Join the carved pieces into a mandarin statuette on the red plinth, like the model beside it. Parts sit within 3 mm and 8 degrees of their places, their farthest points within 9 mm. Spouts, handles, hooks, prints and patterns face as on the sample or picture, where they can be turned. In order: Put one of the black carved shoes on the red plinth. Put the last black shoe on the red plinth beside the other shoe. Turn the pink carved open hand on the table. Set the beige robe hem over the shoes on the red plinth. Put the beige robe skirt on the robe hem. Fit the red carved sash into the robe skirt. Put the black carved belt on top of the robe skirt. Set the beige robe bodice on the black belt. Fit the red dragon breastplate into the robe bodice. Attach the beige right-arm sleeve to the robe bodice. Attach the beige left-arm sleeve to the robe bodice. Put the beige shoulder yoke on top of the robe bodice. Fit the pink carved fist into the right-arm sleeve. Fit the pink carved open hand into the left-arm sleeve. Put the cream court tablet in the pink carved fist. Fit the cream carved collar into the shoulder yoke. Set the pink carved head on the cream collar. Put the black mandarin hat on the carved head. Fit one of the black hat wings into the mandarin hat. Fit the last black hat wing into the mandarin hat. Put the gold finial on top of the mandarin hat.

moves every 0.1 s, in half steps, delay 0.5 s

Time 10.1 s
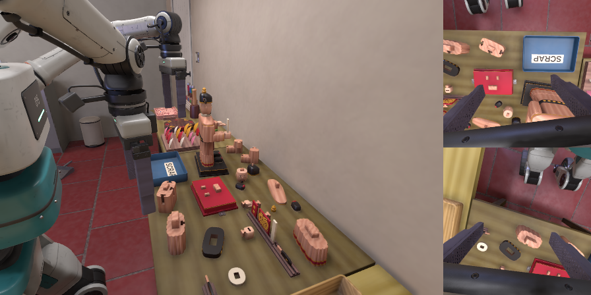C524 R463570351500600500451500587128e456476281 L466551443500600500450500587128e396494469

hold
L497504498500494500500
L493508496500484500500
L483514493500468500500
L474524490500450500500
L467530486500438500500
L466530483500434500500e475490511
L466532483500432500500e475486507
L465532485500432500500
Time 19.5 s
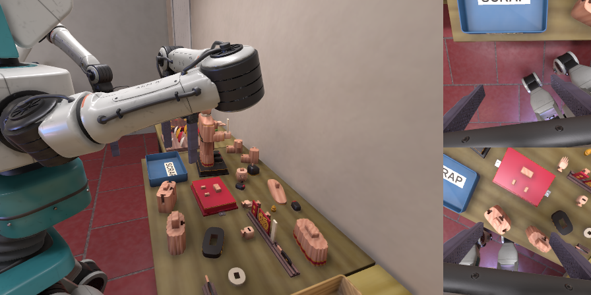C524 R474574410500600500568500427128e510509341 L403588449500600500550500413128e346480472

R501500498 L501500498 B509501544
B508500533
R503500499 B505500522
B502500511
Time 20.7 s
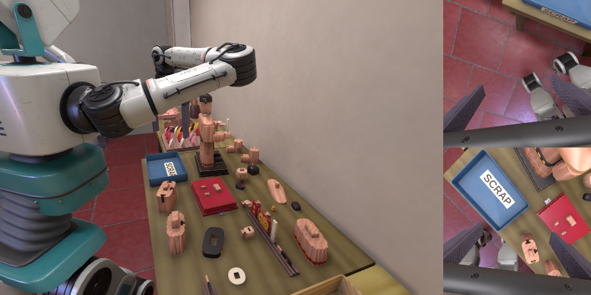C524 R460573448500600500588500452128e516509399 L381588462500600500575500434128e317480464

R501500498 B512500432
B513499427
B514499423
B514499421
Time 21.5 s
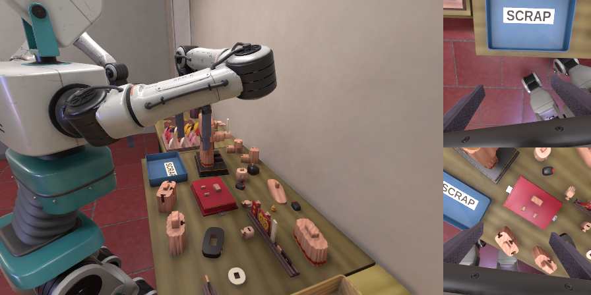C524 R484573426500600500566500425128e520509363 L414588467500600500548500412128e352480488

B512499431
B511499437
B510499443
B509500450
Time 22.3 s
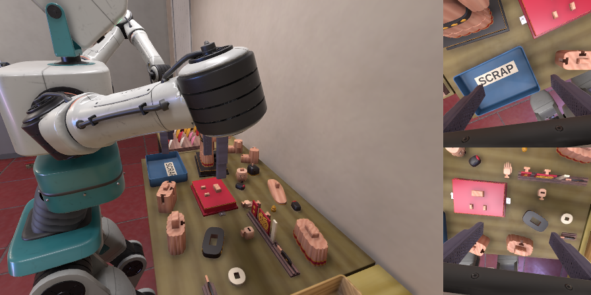C524 R501573388500600500527500404128e506509315 L456588455500600500505500400128e410480502

R501500503
hold
hold
hold
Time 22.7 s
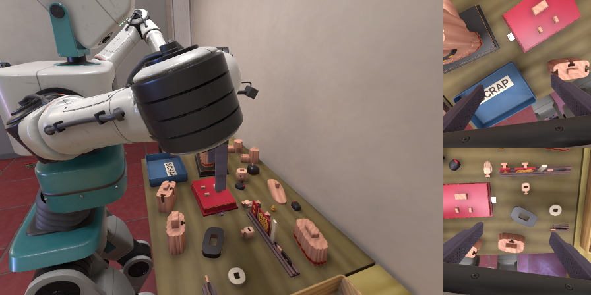C524 R502574377500600500516500401128e498509303 L466588449500600500494500400128e427480500

R513508505500500500460
R527516513501500498460
R550530526500500496460
R567542536501500494500
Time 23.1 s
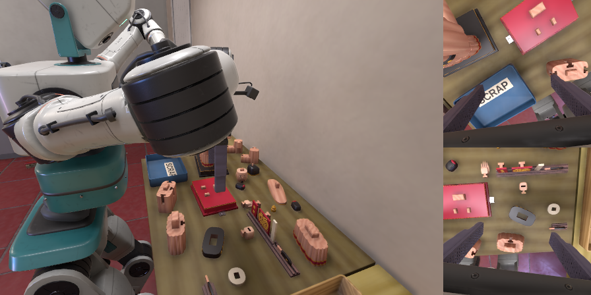C524 R503573377500600500515500401128e496509302 L466588449500600500492500400128e430480500

R578550540502500492460
R585552541502498492460
R585552541502498492473e524518551
R584550543500500491500e521516551
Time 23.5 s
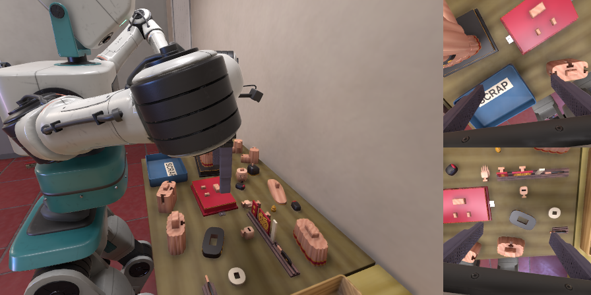C524 R507576379501600500515500401126e498510303 L466588449500600500492500400128e430480500

R584550543501500489500e520522553
R585550544503500490500e519528555
R586552542502500492500e516526557
R585552541502498492500e514530561
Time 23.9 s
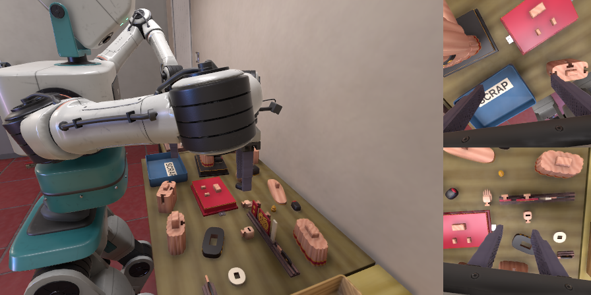C524 R524587387505600500515499401048e503514312 L466588449500600500492500400128e430480500

R584550543503498490500
R585550544503500490500
R582548542503500490500
R577544539502500492500
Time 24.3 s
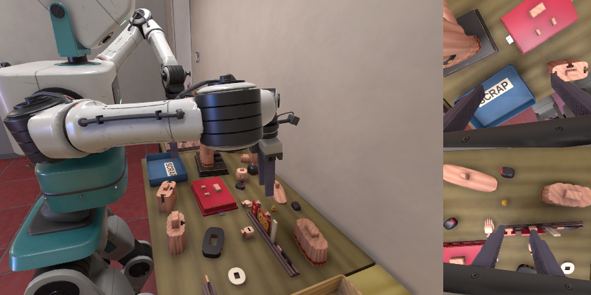C524 R542598396510599501515499401048e508519325 L466588449500600500492500400128e430480500

R558534531502500492500
R536522521
R520508509
hold
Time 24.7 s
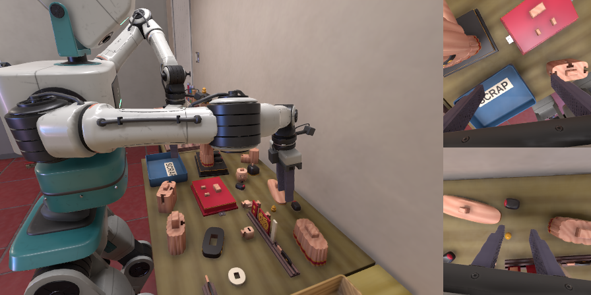C524 R560609405515599502516500401048e511527340 L466588449500600500492500400128e430480500

R502500501
hold
R500502500
R500508500501496498500
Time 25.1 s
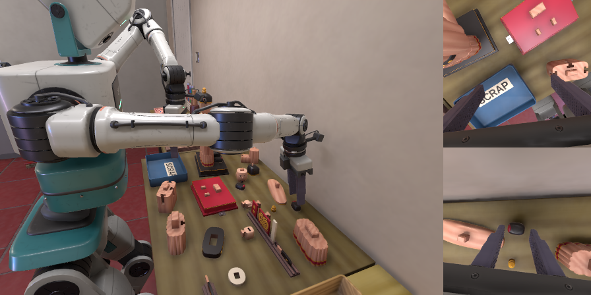C524 R571616411519598503516500401048e510534353 L466588449500600500492500400128e430480500

R500518500501494498500
R500528500500492500500
R500536500500494500500
R499532502500496500500
R500524500
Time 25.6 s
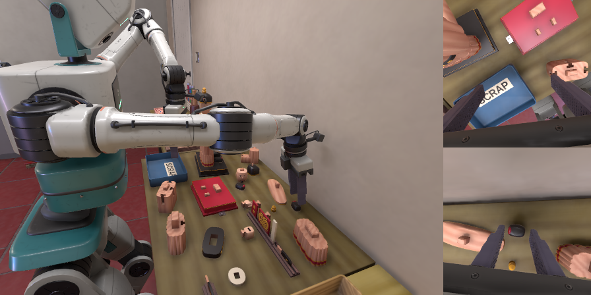C524 R571616411519598503516500401048e509534354 L466588449500600500492500400128e430480500

R500512500
hold
hold
R500500500500500500460
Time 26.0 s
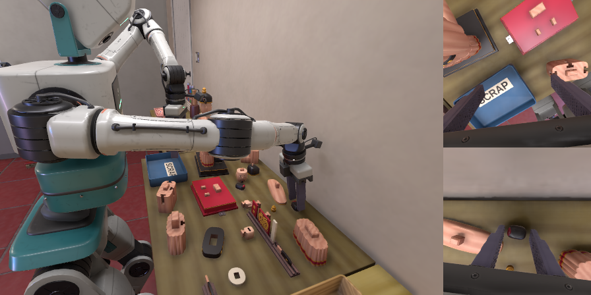C524 R571623411520598504521500402048e509537354 L466588449500600500492500400128e430480500

R500500500500500500460
R500500500500500500460
hold
R500500500500500500460
R500500500500500500490
R500496500500500500490
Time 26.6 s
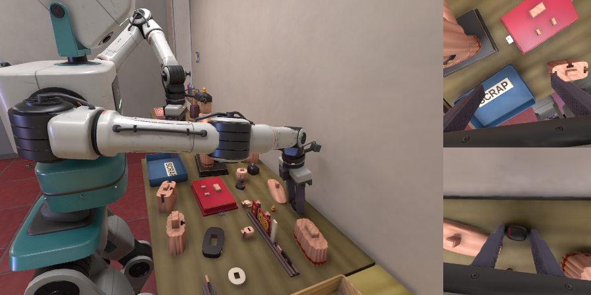C524 R571625411520598504522500402048e509539355 L466588449500600500492500400128e430480500

R500482500500500500490
R497464501500498500500
R483448502500490500500
R466438504500478500500
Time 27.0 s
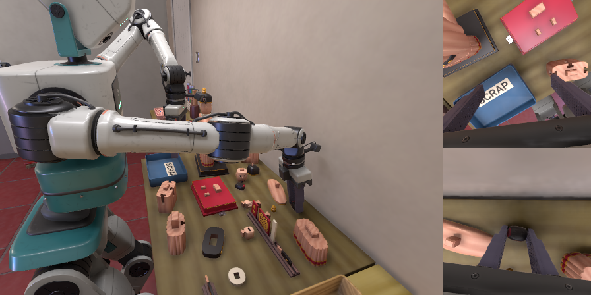C524 R571625411520598504522500402037e509539355 L466588449500600500492500400128e430480500

R433454505500456500500
R404476507499438502500
R389490508499430502500
R387492509498428503500
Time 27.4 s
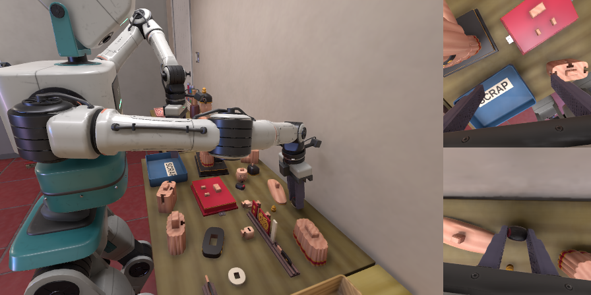C524 R571620411520598505523500403037e509537353 L466588449500600500492500400128e430480500

R385494508498428503500e496486459
R384492510499428502500e496484470
R384494510499426502500
R384494510498426503500
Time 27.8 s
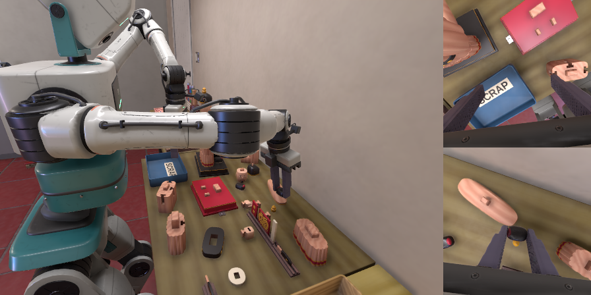C524 R554611413518598511556499417037e511530341 L466588449500600500492500400128e430480500

R384492510500428504500
R385494508501428503500
R393500506499434502500
R409508506499442502500
